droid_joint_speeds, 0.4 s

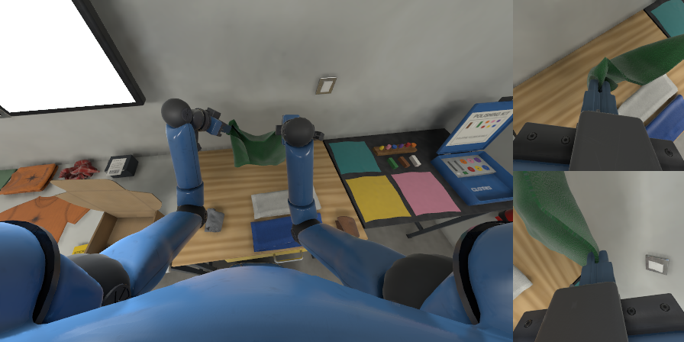R joints -17 23 127 -14 -102 -81, 601 -110 1209, 76 -1 -64, 64 0 76, 3. L joints -1 29 120 27 -110 -19, 604 116 1209, 54 -43 -72, -62 -79 0, 4. Torso joints 748. Base. Head 0 56. Camera 102 0 1662, 56 0 -83, 0 -100 0

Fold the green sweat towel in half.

[-0.02, -0.04, -0.02, 0.01, 0.04, 0.02, 1.00, 0.09, -0.05, 0.00, 0.15, 0.01, 0.30, 0.99, 0.000, 0.000, 0.000, 0.000, 0.00, 0.00]
